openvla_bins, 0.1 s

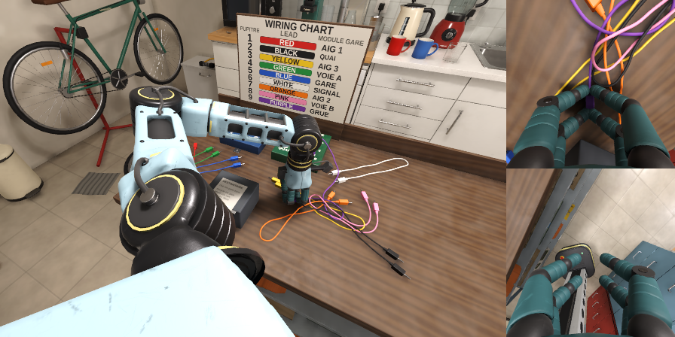R 430 384 83, 0 72 69, 18 68 -71, 25, tips 19 -20 131, 19 20 131, -19 20 131, -19 -20 131. L 111 85 657, -1 73 69, 13 68 -72, 0, tips 19 6 129, 19 -9 130, -19 -5 129, -19 2 127. Base. Head 66 44. Camera 531, 0 -72 -69

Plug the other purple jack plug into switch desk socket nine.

128 128 128 128 128 128 56 128 128 128 128 128 128 128 128 128 128 128 128 127 115 120 129 129 123 0 128 130 129 128 126 130 128 126 130 128 130 131 128 128 128 128 128
